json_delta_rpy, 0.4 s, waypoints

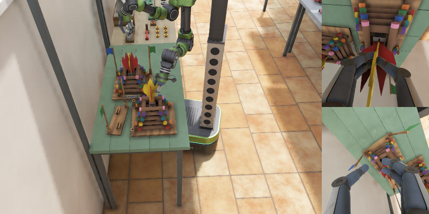R 493 187 1213, 0 0 -100, -97 26 0, 30, tips 0 -24 146, 12 23 146, -12 23 147. L 189 597 1083, 39 -2 -92, -20 97 -11, 0, tips 0 8 145, 12 -8 146, -12 -8 146. Base. Camera -176 1817 2203, 19 -68 -71, -97 -23 -4

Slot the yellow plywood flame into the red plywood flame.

{"right": {"thumb": {"thumb_x": 0.0, "thumb_y": 0.6, "thumb_z": -0.6}, "index": {"index_x": 0.0, "index_y": -0.4, "index_z": -0.1}, "middle": {"middle_x": 0.0, "middle_y": -0.4, "middle_z": -0.1}}, "left": {"position": {"x": -0.1, "y": -0.8, "z": -22.1}, "rotation": {"roll": 0.1, "pitch": 0.0, "yaw": 0.0}, "thumb": {"thumb_x": 0.0, "thumb_y": -19.1, "thumb_z": -10.1}, "index": {"index_x": 0.0, "index_y": 17.9, "index_z": -9.0}, "middle": {"middle_x": 0.0, "middle_y": 18.8, "middle_z": -9.9}}, "base": {"forward": 0.0, "left": -0.2, "turn_left": 0.0}}
